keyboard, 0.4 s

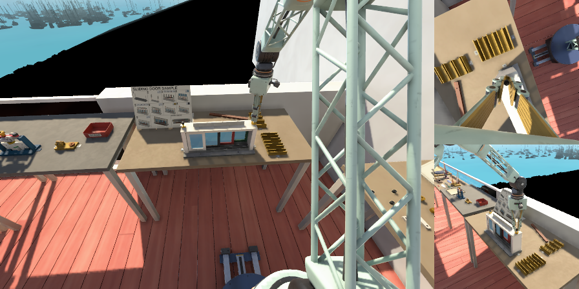R 218 541 798, 1 100 0, -43 0 -90, 14. Base. Camera 783, 0 69 72, 100 0 0

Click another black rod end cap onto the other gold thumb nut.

> f15 x14
